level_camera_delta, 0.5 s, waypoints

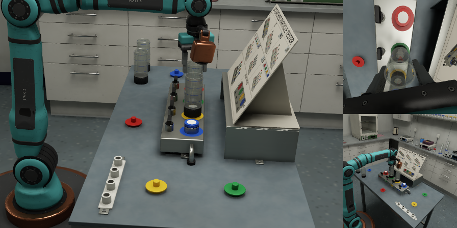R 91 572 1518, -1 100 0, 97 1 24, 58. Base. Camera 753, 1 44 90, 100 -2 0

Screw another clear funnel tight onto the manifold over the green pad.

R500501500500639499490 B500500500
